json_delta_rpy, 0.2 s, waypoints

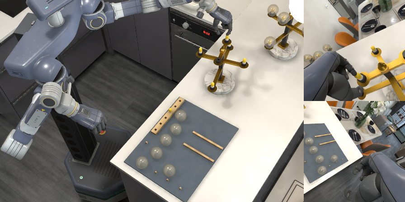R 339 -374 411, 0 0 -100, 99 15 0, 24, tips 15 20 125, 15 74 126, 6 44 75, -10 40 66, -21 40 59. L 677 348 300, 7 -2 -100, -100 -1 -7, 15, tips 15 -25 125, 15 -67 125, 6 -44 74, -10 -40 66, -22 -40 59. Base. Camera 862 -1020 1614, -24 55 -80, 95 31 -8

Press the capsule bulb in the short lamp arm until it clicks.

{"right": {"position": {"x": 2.6, "y": 0.8, "z": 0.0}, "rotation": {"roll": 0.0, "pitch": 0.2, "yaw": 0.0}, "thumb": {"thumb_x": 0.7, "thumb_y": 0.5, "thumb_z": -0.2}, "index": {"index_x": -0.9, "index_y": 0.0, "index_z": 0.0}, "middle": {"middle_x": 0.0, "middle_y": 0.0, "middle_z": 0.1}, "ring": {"ring_x": -0.1, "ring_y": -0.6, "ring_z": -0.1}, "little": {"little_x": 0.3, "little_y": 0.0, "little_z": 0.0}}, "left": {"position": {"x": -0.8, "y": 0.8, "z": -6.8}, "rotation": {"roll": 0.0, "pitch": 2.9, "yaw": 0.0}, "grip": 0.17, "thumb": {"thumb_x": 0.4, "thumb_y": 0.3, "thumb_z": -0.1}, "index": {"index_x": 0.2, "index_y": -2.5, "index_z": 1.1}, "middle": {"middle_x": 0.0, "middle_y": 0.5, "middle_z": 0.2}, "ring": {"ring_x": 0.0, "ring_y": 0.1, "ring_z": 0.0}, "little": {"little_x": 0.2, "little_y": -0.1, "little_z": -0.7}}, "base": {"forward": -0.1, "left": 0.1, "turn_left": 0.0}}
